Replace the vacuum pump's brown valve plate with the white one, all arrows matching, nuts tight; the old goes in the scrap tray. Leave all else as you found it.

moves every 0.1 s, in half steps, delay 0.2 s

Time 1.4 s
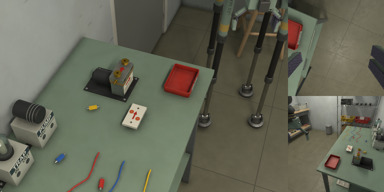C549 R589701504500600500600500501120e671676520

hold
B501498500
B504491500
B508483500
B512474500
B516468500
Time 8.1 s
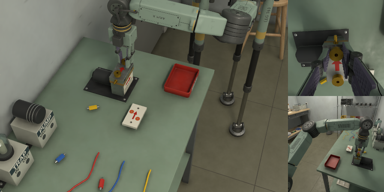C549 R480734504500600500595500468024e568688491

R499500498500382500500e497502499
R499500498500384500500
R500500500500384500500e500500500
R500498500500380500500
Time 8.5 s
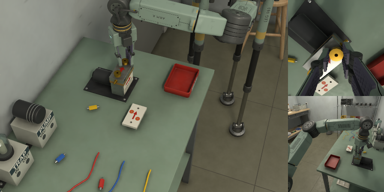C549 R480734504500600500587500550024e568688491

R500500500500384500500e500500500
R500500500500382500500e499504498
R500498500500384500500e500500500
R500498500500384500500e499504498
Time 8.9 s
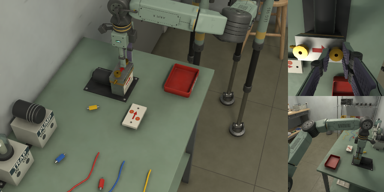C549 R480734504500600500519500598024e569687491

R500498500500382500500
R500498500500384500500e498498501
R500498500497382499500e498502501
R500498500499382498500e498500501
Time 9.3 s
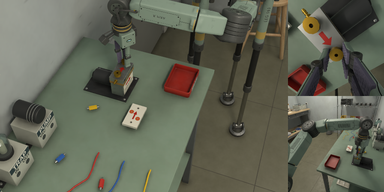C549 R480734504500600500440500580024e569687491

R498498501500382500500e497502499
R498498501500382500500
R498498501500380500500e498500501
R498498501500384500500e500502500
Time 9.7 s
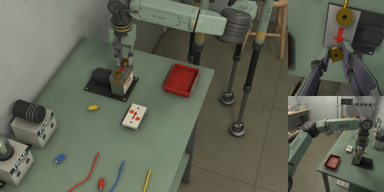C549 R480734504500600500400500507024e568688491

R498498501500384500500
R498498501500392500510
R498498501500446500509
R500498500500508500500
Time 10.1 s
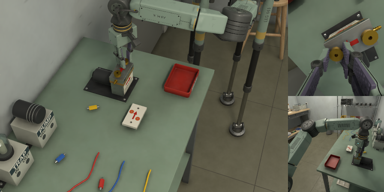C549 R480734504500600501428500430024e569686491

R500502500500568500500
R502502499500604500500
R500500500500620500500e490534487
R500500500500626500500
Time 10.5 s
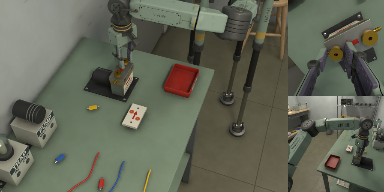C549 R480734504500600501418500442033e569686492

R499502498500624500500
R499502498498626501500
R500500500498624501500
R500500500500626500500
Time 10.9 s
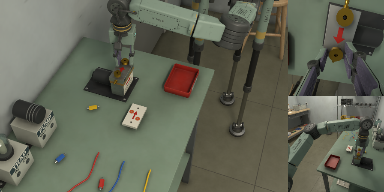C549 R480734504500600501404500527033e567692489

R500500500500622500500
R500500500500624500500e497504499
R500500500500622500500
R500500500500624500500
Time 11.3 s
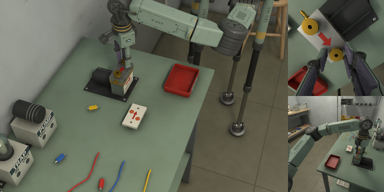C549 R480734504500600500462500592033e566697488

R498500501500622500500e501494502
R500500500500626500500
R500498500500624500500
R500502500500624500500e501496502
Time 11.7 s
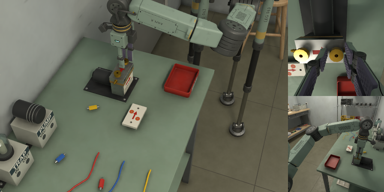C549 R480734504500600500548500588033e566697488

R500502500500624500500
R500498500500622500500
R498498501500624500500e498498501
R500502500500624500500e503486503
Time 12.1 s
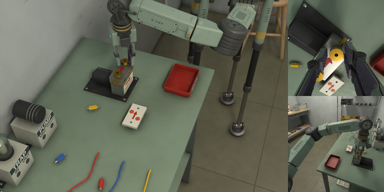C549 R480734504500600500599500517033e566697488

R501500502500624500500
R500500500500622500500e500502500
R500500500500626500500e500498500
R502500499500612500489
